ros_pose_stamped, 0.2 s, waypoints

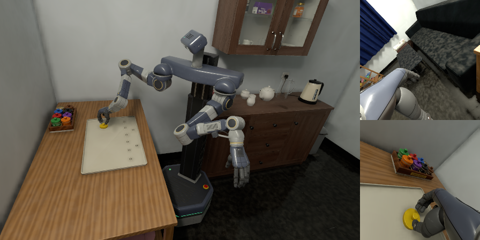R 339 -506 45, 1 -17 -99, 10 -98 17, 25, tips 15 27 124, 24 67 126, 6 66 125, -10 41 66, -21 39 60. L 421 415 146, 0 -1 -100, -77 -64 0, 96, tips 15 12 123, 21 -106 124, 4 -106 125, -13 -107 122, -28 -104 102. Base. Camera 1164 497 817, -77 -39 -50, -50 86 9
right_pose: {position: {x: 0.3389, y: -0.5057, z: 0.0454}, orientation: {x: 0.995, y: 0.048, z: 0.001, w: 0.086}}
right_gripper: {position: 0.0246}
right_thumb: {thumb_x: 0.0153, thumb_y: 0.0268, thumb_z: 0.1240}
right_index: {index_x: 0.0235, index_y: 0.0667, index_z: 0.1255}
right_middle: {middle_x: 0.0063, middle_y: 0.0662, middle_z: 0.1254}
right_ring: {ring_x: -0.0100, ring_y: 0.0405, ring_z: 0.0659}
right_little: {little_x: -0.0215, little_y: 0.0393, little_z: 0.0598}
left_pose: {position: {x: 0.4210, y: 0.4152, z: 0.1456}, orientation: {x: 0.906, y: -0.423, z: 0.001, w: 0.003}}
left_gripper: {position: 0.0960}
left_thumb: {thumb_x: 0.0150, thumb_y: 0.0120, thumb_z: 0.1231}
left_index: {index_x: 0.0211, index_y: -0.1057, index_z: 0.1242}
left_middle: {middle_x: 0.0040, middle_y: -0.1062, middle_z: 0.1253}
left_ring: {ring_x: -0.0125, ring_y: -0.1069, ring_z: 0.1215}
left_little: {little_x: -0.0281, little_y: -0.1044, little_z: 0.1022}
base: {forward: 0.0000, left: 0.0000, turn_left: 0.000}

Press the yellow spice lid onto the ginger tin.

right_pose: {position: {x: 0.3392, y: -0.5059, z: 0.0334}, orientation: {x: 0.995, y: 0.049, z: 0.001, w: 0.086}}
right_gripper: {position: 0.0185}
right_thumb: {thumb_x: 0.0153, thumb_y: 0.0298, thumb_z: 0.1249}
right_index: {index_x: 0.0235, index_y: 0.0617, index_z: 0.1255}
right_middle: {middle_x: 0.0063, middle_y: 0.0612, middle_z: 0.1254}
right_ring: {ring_x: -0.0100, ring_y: 0.0404, ring_z: 0.0651}
right_little: {little_x: -0.0213, little_y: 0.0393, little_z: 0.0599}
left_pose: {position: {x: 0.4211, y: 0.4149, z: 0.1456}, orientation: {x: 0.906, y: -0.423, z: 0.001, w: 0.003}}
